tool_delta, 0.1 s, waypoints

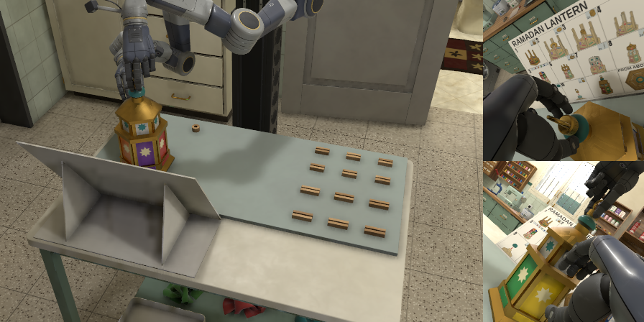R -284 830 1291, 18 72 -67, 19 -69 -70, 50, tips 14 15 124, 21 79 125, 4 79 125, -12 80 122, -27 82 109. L -264 698 1184, 0 100 0, -16 0 99, 29, tips 15 -25 124, 24 -69 125, 6 -69 125, -10 -41 64, -22 -40 57. Base. Camera 1813, 0 63 78, 100 -1 0

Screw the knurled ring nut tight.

R500500500500499501501t500500500i500500500m500500500r500500500 L500499500501499487499t500499500i500502500m500501500r500500501l501500502 B500500500
